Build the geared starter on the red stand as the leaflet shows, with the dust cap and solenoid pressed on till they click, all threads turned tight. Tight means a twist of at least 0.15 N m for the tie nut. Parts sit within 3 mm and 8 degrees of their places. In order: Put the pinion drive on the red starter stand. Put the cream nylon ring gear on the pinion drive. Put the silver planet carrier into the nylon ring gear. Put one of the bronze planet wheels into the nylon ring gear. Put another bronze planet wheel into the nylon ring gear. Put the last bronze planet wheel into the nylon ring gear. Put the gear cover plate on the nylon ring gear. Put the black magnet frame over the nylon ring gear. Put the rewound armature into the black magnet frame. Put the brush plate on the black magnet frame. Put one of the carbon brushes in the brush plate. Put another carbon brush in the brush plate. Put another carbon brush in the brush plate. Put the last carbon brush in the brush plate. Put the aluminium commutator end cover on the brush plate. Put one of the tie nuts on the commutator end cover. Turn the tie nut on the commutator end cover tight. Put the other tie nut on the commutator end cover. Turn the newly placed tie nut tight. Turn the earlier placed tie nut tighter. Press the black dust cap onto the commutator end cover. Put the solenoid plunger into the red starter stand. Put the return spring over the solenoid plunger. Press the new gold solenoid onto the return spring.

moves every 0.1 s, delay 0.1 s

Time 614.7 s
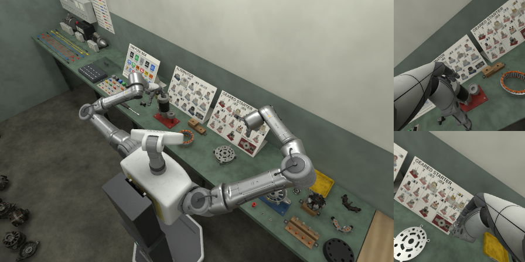C549 R578738454492599506563500578008t516534634i517567635m507549568r489546560e592670349 L440739520500600500433500425104t509510633i525388635m506387635r489387631e348732480

Rt500514496 B500503500
Rt500514496 B499509500
Rt500515496 B498516500
Rt500515496 B497523500
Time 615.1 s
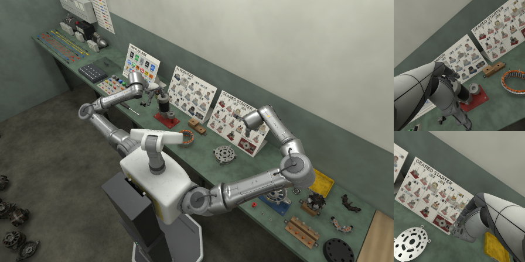C549 R577738455492599506563500578008t516534634i517567635m507549568r489546560e590670350 L438738521500600500433500425104t509510633i525388635m506387635r489387631e347732481

Rt500515496 B497530499
Rt500515496 B496535499
Rt500515496 B496541500
Rt500515495 B495546500
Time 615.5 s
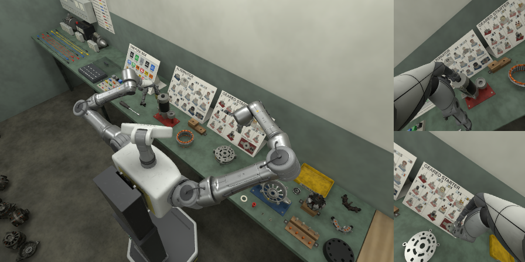C549 R565738464492599506563500578008t516534635i517567635m507549568r489546560e580670357 L427739529500600500433500425104t509510633i525388635m506387635r489387631e337732488

Rt500515495 B495551499
Rt500514495 B494555499
Rt500514496 B494559500
Rt500514496 B493562500
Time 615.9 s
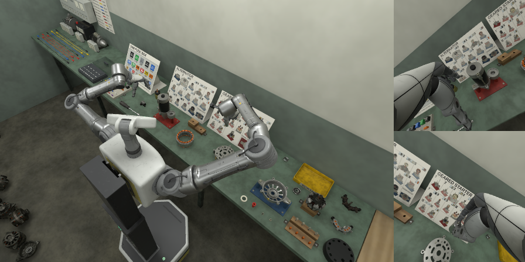C549 R547738477492599506563500577008t516534634i517567635m507549568r489546560e562670370 L408739543500600500433500426104t509510633i525388635m506387635r489387631e319732502

Rt500514496 B493564499
Rt500515496 B493566499
Rt500515496 B493568499
Rt500515496 B493568499
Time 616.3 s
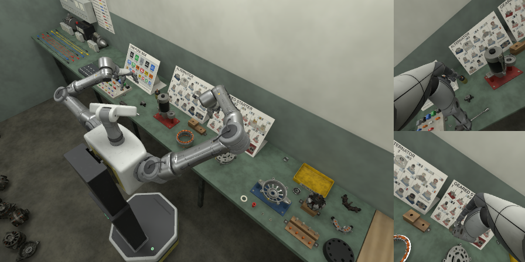C549 R523738494492599506563500577008t516534634i517567635m507549568r489546560e539670386 L385739560500600500433500426104t509510633i525388635m506387635r489387631e296732518

Rt500514496 B493568500
Rt500514496 B492567500
Rt500515495 B493565499
Rt500515495 B493563499
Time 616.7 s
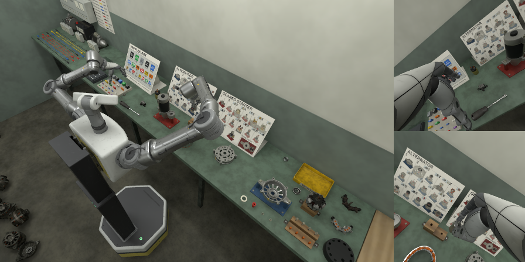C549 R499738511492599506564500577008t516534634i517567635m507549568r489546560e515670403 L361739578500600500433500426104t509510633i525388635m506387635r489387631e272732536

Rt500515496 B493561499
Rt500514496 B494557500
Rt500514496 B495553500
Rt500515496 B495548499
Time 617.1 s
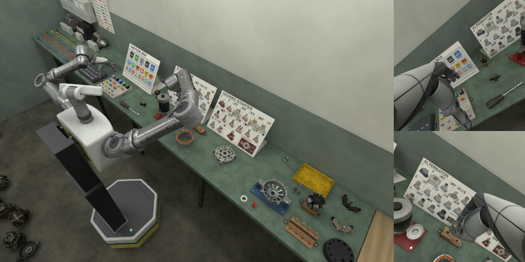C549 R478738526492599506564500577008t516534634i517567635m507549568r489546560e493670419 L340739593500600500433500426104t509510633i525388635m506387635r489387631e251732552

Rt500515496 B495543499
Rt500515495 B496538500
Rt500515495 B497532500
Rt500515495 B497526500
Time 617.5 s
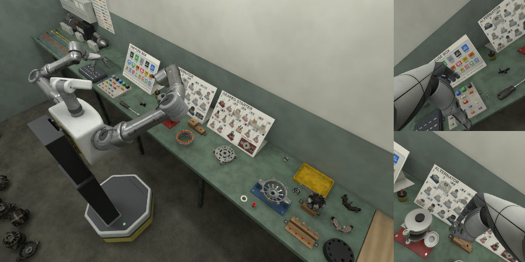C549 R463738537492599506564500577008t516534634i517567635m507549568r489546560e477670430 L325739604500600500433500426104t509510633i525388635m506387635r489387631e235732564

Rt500514496 B498520500
Rt500514496 B499513500
Rt500514496 B499506500
Rt500514496
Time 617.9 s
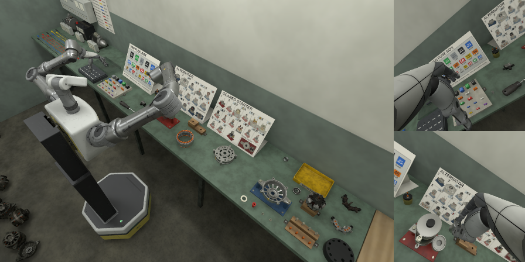C549 R457738542492600506564500577008t516534634i517567635m507549568r489546560e469670436 L319739609500600500433500426104t509510633i525388635m506387635r489387631e227732570

Rt500514496
Rt500515496
Rt500515496
Rt500515496
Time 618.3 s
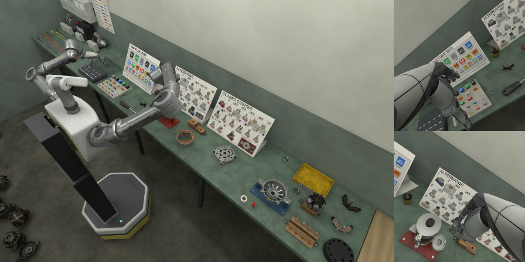C549 R457738541492599506564500577008t516534634i517567635m507549568r489546560e469670436 L319739608500600500433500426104t509510633i525388635m506387635r489387631e227732570

Rt500515495
Rt500515495
Rt500515495
Rt500514496
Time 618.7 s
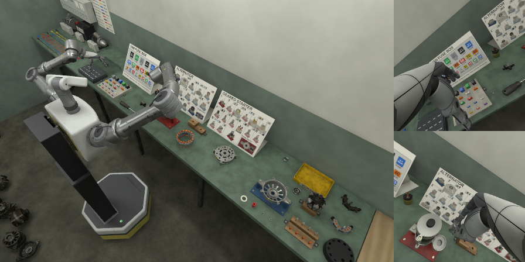C549 R457738542492599506564500577008t516534634i517567635m507549568r489546560e469670436 L319739609500600500433500426104t509510633i525388635m506387635r489387631e227732570

Rt500514496
R500507497t500514496
R502519494t500514496
R503530494t500515496
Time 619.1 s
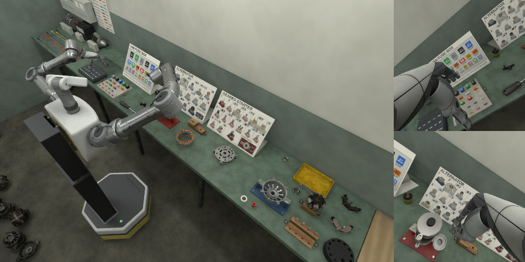C549 R457740541492599506564500577008t516534634i517567635m507549568r489546560e470671436 L319739609500600500433500426104t509510633i525388635m506387635r489387631e227732570

R501536497t500515496
R500538499t500515495
R499539499t500515495e504511514
R499539498t500515495
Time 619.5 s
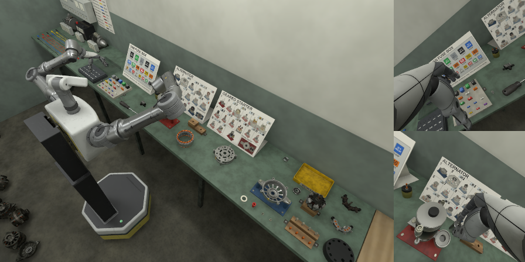C549 R458757540492599506564501577008t516534634i517567635m507549568r489546560e473676439 L319739609500600500433500426104t509510633i525388635m506387635r489387631e227732570

R500536498t500514496
R500531497t500514496
R500524498t500514496
R500514499t500515496
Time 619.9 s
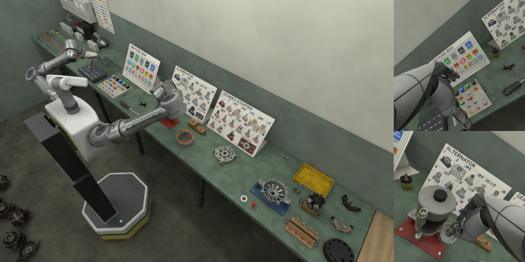C549 R458772540492599506564500577008t516534634i517567635m507549568r489546560e475682444 L319739609500600500433500426104t509510633i525388635m506387635r489387631e227732570

R499505498t500515496
Rt500515495
Rt500515495
Rt500515495
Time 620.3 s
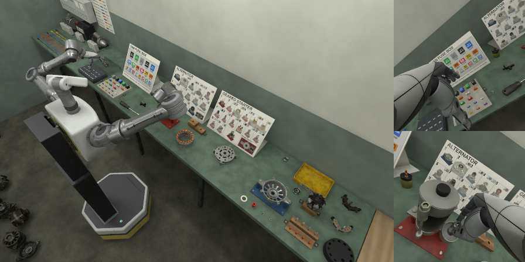C549 R457775540492599506564500577008t516534634i517567635m507549568r489546560e475684446 L319739609500600500433500426104t509510633i525388635m506387635r489387631e227733570

R501499499t500514496
Rt500514496
R500502498t500514496
R500504497t500515496
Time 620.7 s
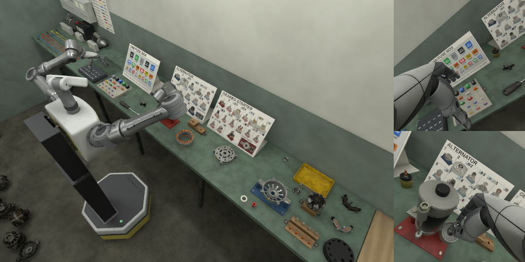C549 R458775540492599506564500577008t516534634i517567635m507549568r489546560e475684446 L319739609500600500433500426104t509510633i525388635m506387635r489387631e227732570

R500504498t500515496
R500504498t500515495
R500504498t500515495
R500504499t500515495
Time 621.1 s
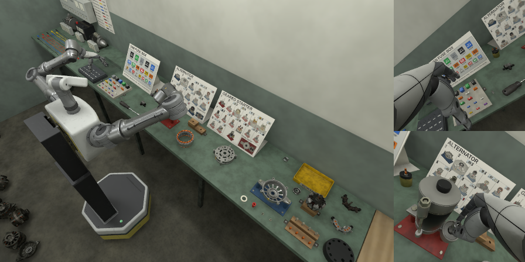C549 R458777540492599506564500577008t516534634i517567635m507549568r489546560e476685446 L319739609500600500433500426104t509510633i525388635m506387635r489387631e227732570

R500504499t500514496
R500504499t499514496
R500504498t499514496
R500505498t499515495e500501505
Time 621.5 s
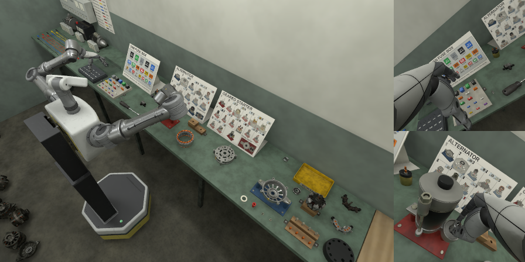C549 R458779540492599506564500577008t516534634i517567635m507549568r489546560e476686447 L319739609500600500433500426104t509510633i525388635m506387635r489387631e227732570

R500505499t499515495
R500504499t499515495
R500504498t499515496
R500504498t499515496
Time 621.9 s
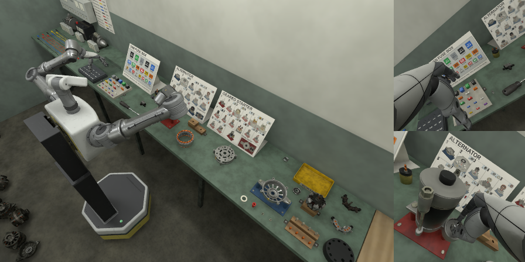C549 R458782540492599506564500577008t516534634i517567635m507549568r489546560e476687448 L319739609500600500433500426104t509510633i525388635m506387635r489387631e227732570

Rt499515496
Rt499515495
Rt499515495
Rt499515495
Rt500510498i502491498
Rt500502500i500498500
Rt500499500i500501500
hold
Rt500499500
Ri500501500
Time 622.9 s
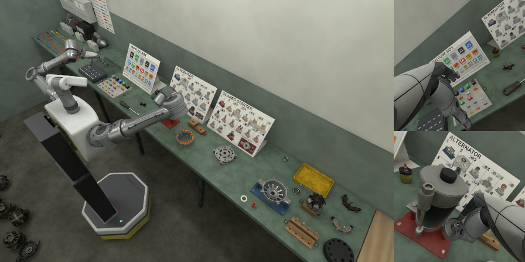C549 R458783540492599506564500577011t515532634i517569635m507549568r489546560e476688449 L319739609500600500433500426104t509510633i525388635m506387635r489387631e227732570

Rt500497500i500504500
Rt500496500i500505500
Ri500503500m500500502r500499502
Rm500499506r500499505
Rm500498508r500499506
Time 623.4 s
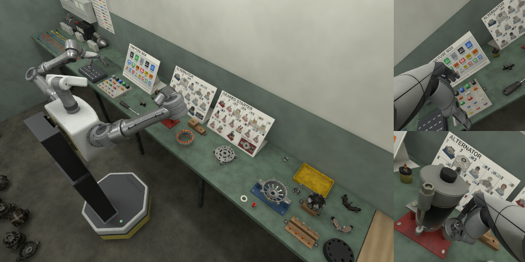C549 R458783540492599506564500577017t515528634i517573635m507549569r489546561e476688449 L319739609500600500433500426104t509510633i525388635m506387635r489387631e227732570

Rm499499508r500499506
Rm499500506r500499505
Rm500500502r500499504
Rm500500502r500499503
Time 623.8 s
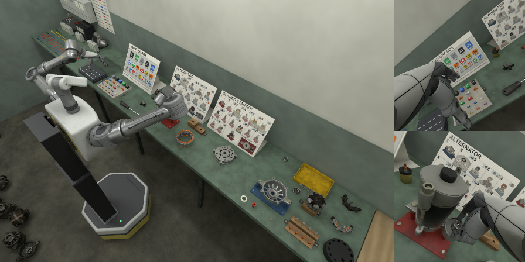C549 R458783540492599506564500577016t515528634i517573635m507547578r489544568e476688449 L319739609500600500433500426104t509510633i525388635m506387635r489387631e227732570

R500495499500501500500
R501483498500503500500
R502473498500507500500t500503500i499498500
R502470498500512500500t501505499i500497499
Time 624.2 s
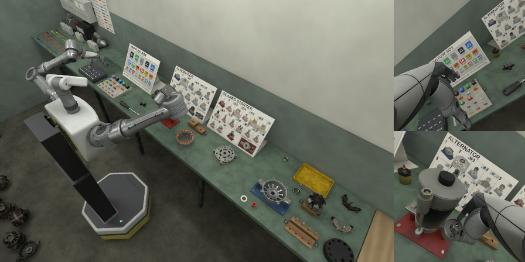C549 R458778540492599507567500575016t515528634i517573635m507547580r489543571e475684447 L319739609500600500433500426104t509510633i525388635m506387635r489387631e227732570

R503471498500516500500t500501500i500499500
R504473498500518500500t500502500i500498500e490484506
R504475498500518500500t500506499i500494499m500500499r500500499e489484508
R504474498499518500500t500499500i500499500
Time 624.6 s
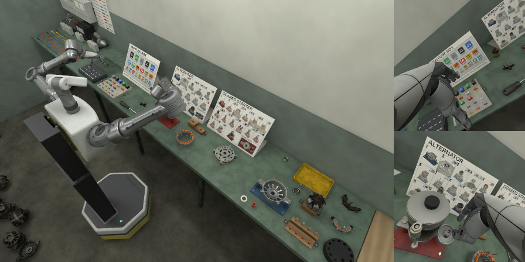C549 R459767540494599509581500559013t515531634i517572635m507547580r489543571e473679447 L319739609500600500433500426104t509510633i525388635m506387635r489387631e227732570

R505474498499519500500t500498500m500500501r500500501
R505474498499519500500r500500501
R504474498500518500500
R504475498500518500500
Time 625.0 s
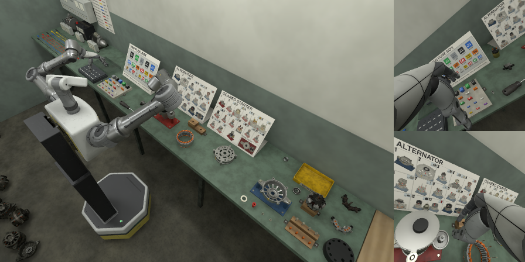C549 R462756539496599510594501534012t515531634i517570635m507547580r489543571e469673450 L319739609500600500433500426104t509510633i525388635m506387635r489387631e227732570

R504475498499518499500
R504477498499517499500
R503480498500514500500
R503484498500511500500
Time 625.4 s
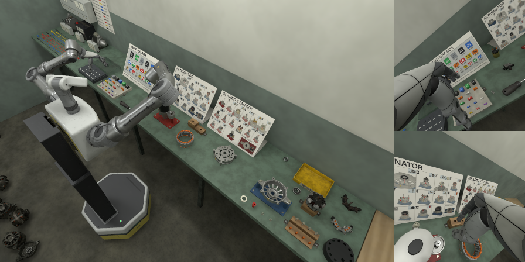C549 R463744539499599510600501505012t515531634i517570635m507547580r489543571e464667453 L319739609500600500433500426104t509510633i525388635m506387635r489387631e227732570

R502489499500508500500e493493508
R501495499e495496506
hold
R500499498
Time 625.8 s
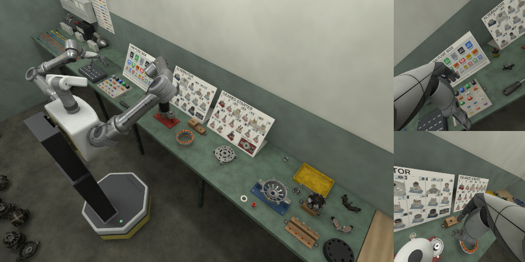C549 R464741539500599510600501496012t515531634i517570635m507547580r489543571e462665455 L319739609500600500433500426104t509510633i525388635m506387635r489387631e227732570

hold
hold
hold
B499502500
B498508500
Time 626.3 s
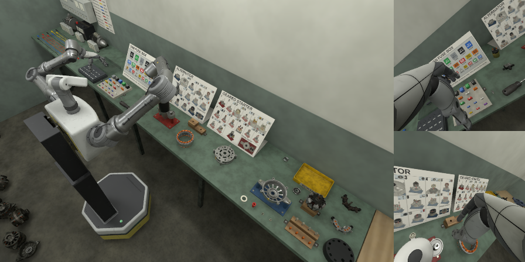C549 R464741539500599510600501496012t515531634i517570635m507547580r489543571e462665455 L319739609500600500433500426104t509510633i525388635m506387635r489387631e227732570

B497515500
B496522499
B494529499
B492535499
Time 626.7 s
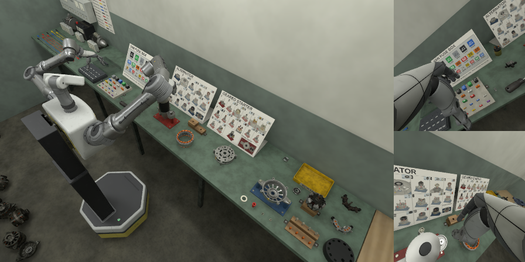C549 R458741542499599511600501496012t515531634i517570635m507547580r489543571e457665458 L313738612500600500433500426104t509510633i525388635m506387635r489387631e222732573

B491540499
B490546499
B489551499
B488555499
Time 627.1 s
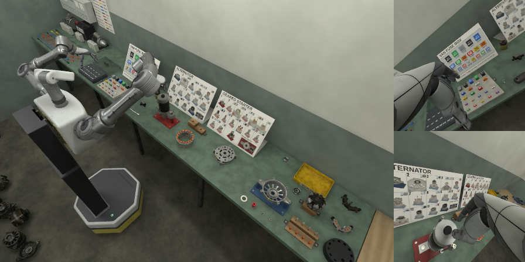C549 R439741553500599510600501496012t515531634i517570635m507547580r489543571e436665469 L294739624500600500432500426104t509510633i525388635m506387635r489387631e202732585

B488559499
B487562499
B486564499
B486565498
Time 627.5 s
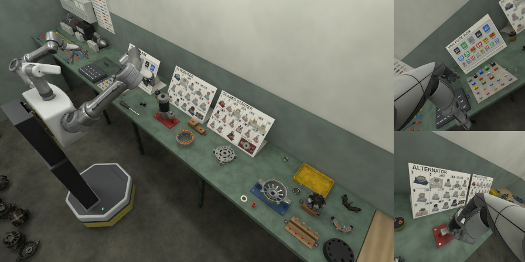C549 R418741565500599510600501495012t515531634i517570635m507547580r489543571e419665479 L274739636500600500432500427104t509510633i525388635m506387635r489387631e185732596

B486566498
B486566499
B486565499
B486563498
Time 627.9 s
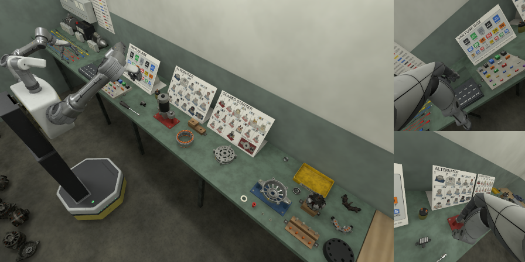C549 R393741580500599510600501495012t515531634i517570635m507547580r489543571e393665494 L249739652500600500432500427104t509510633i525388635m506387635r489387631e160732612

B487560498
R501499497500500500500 B488557499
B489553499
B489549499
